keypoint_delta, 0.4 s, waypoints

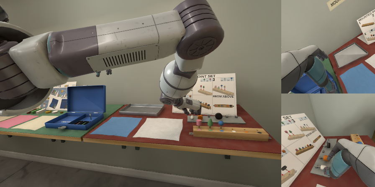R 289 348 895, 20 76 62, 95 0 -31, 14, tips 21 34 153, 23 83 155, 8 54 93. L -254 59 1027, 0 100 0, -32 0 -95, 119, tips 22 14 152, 30 -130 154, 6 -130 154. Base. Camera 412, -2 21 98, 100 9 0

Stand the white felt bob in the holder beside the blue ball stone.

R509531527500501499500501499t500500500i500499500m500500500 L500500501500501499500501499 B500500500
